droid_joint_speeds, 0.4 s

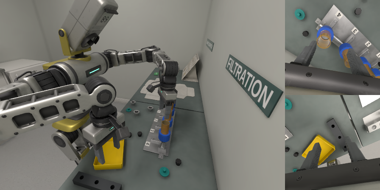R joints 112 72 -102 123 -80 94 65, 351 -290 243, 0 0 -100, -25 -97 0, 55. L joints 99 12 -94 79 -79 89 -85, 469 7 227, -3 -2 -100, -49 87 0, 70. Torso joints 418. Base. Camera 534 -532 594, -27 84 -46, 95 31 1

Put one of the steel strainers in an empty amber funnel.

[0.00, 0.00, 0.00, 0.00, 0.00, 0.00, 0.00, 0.50, -0.15, 0.59, 0.04, 0.68, 0.11, 0.00, -0.35, 0.37, 0.000, 0.000, 0.000, 0.000]
